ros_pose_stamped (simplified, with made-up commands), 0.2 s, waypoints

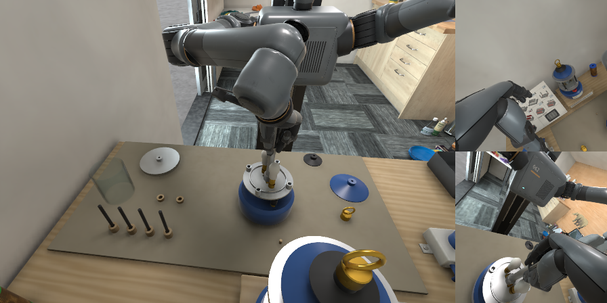R 549 -108 225, 1 0 -100, -83 56 -1, 6, tips 17 34 123, 25 59 125, 6 55 124, -13 40 62. L 610 120 500, -1 0 -100, -100 0 1, 96, tips 17 13 122, 29 -106 123, 6 -107 125, -18 -107 121. Base. Camera 952 -176 562, -75 -7 -66, -8 100 -2
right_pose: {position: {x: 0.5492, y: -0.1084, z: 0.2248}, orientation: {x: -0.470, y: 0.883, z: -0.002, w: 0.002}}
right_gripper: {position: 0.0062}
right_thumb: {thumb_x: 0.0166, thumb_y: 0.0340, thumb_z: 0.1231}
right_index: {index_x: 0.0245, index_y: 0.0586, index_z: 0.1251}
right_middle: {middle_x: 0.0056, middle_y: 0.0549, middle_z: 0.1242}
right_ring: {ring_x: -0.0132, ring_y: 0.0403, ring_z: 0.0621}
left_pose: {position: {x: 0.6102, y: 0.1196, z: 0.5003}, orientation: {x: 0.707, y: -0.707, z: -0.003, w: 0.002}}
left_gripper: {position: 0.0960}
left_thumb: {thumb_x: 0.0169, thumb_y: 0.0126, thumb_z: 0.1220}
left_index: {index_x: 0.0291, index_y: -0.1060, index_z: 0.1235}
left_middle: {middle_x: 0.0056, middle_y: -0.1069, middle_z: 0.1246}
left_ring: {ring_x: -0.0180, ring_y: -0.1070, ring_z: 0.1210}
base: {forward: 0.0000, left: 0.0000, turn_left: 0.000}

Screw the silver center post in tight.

right_pose: {position: {x: 0.5495, y: -0.1089, z: 0.2243}, orientation: {x: -0.393, y: 0.919, z: -0.002, w: 0.002}}
right_gripper: {position: 0.0000}
right_thumb: {thumb_x: 0.0186, thumb_y: 0.0510, thumb_z: 0.1171}
right_index: {index_x: 0.0236, index_y: 0.0471, index_z: 0.1211}
right_middle: {middle_x: 0.0056, middle_y: 0.0467, middle_z: 0.1199}
right_ring: {ring_x: -0.0132, ring_y: 0.0403, ring_z: 0.0591}
left_pose: {position: {x: 0.6105, y: 0.1195, z: 0.5001}, orientation: {x: 0.707, y: -0.707, z: 0.000, w: 0.000}}
